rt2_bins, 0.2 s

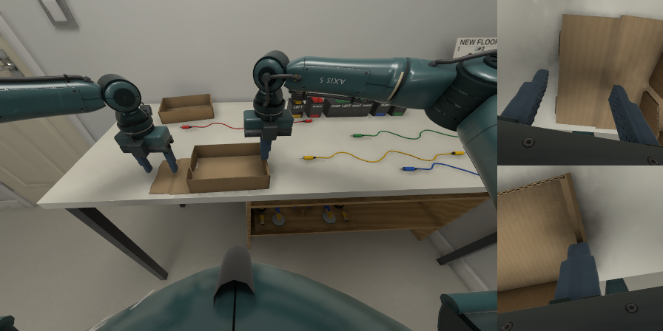R 474 -69 916, 1 0 -100, 1 -100 0, 0. L 471 222 882, 1 -4 -100, -9 -100 4, 65. Base. Camera 110 -4 1225, 72 -4 -69, -6 -100 0

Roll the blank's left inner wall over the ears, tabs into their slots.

0 128 128 128 128 128 128 254 128 128 121 128 128 144 105 128 128 128
